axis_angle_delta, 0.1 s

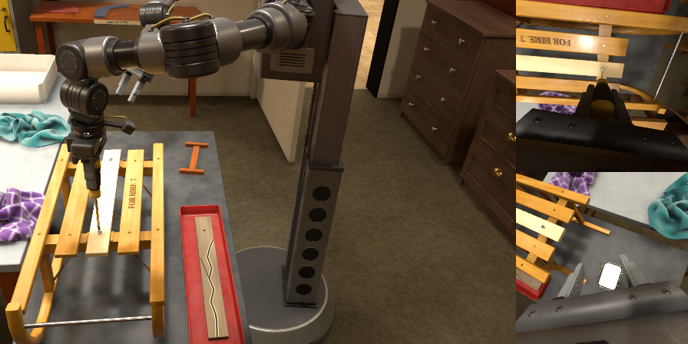R 561 -61 1026, 40 41 -82, 72 -70 0, 62. L 501 527 1083, 0 0 -100, -2 100 0, 29. Base. Camera 177 1481 1744, -4 -84 -54, -100 0 8

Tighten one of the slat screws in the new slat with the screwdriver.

right position: 0.0 0.0 0.0
left position: 0.0 0.0 0.0; rotation: 0.00 0.00 1.00 28.8; gripper: 0.0
base: 0.0 0.0 0.0
